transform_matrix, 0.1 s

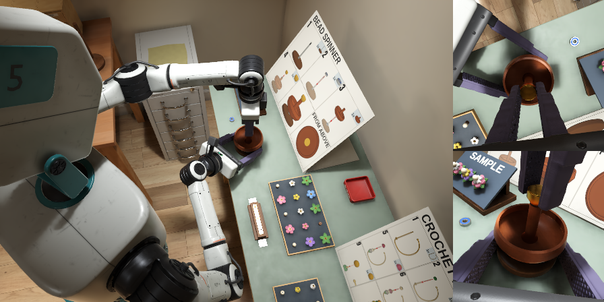R 541 -39 819, 88 -5 -47, -6 -100 0, 89. L 547 -39 907, 0 0 -100, 78 62 0, 24. Base. Camera 73 -388 1813, 35 34 -87, 64 -76 -4
right matrix: 0.470 -0.060 0.881 0.541 -0.026 -0.998 -0.055 -0.039 0.882 0.003 -0.470 0.819; gripper: 0.089
left matrix: -0.625 0.781 0.001 0.547 0.781 0.625 0.003 -0.039 0.001 0.003 -1.000 0.907; gripper: 0.024
base: 0.000 0.000 0.000

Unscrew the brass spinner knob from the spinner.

right matrix: 0.471 -0.061 0.880 0.541 -0.026 -0.998 -0.055 -0.039 0.882 0.003 -0.472 0.819; gripper: 0.070
left matrix: -0.915 0.404 0.001 0.546 0.404 0.915 0.002 -0.039 0.000 0.002 -1.000 0.907; gripper: 0.000
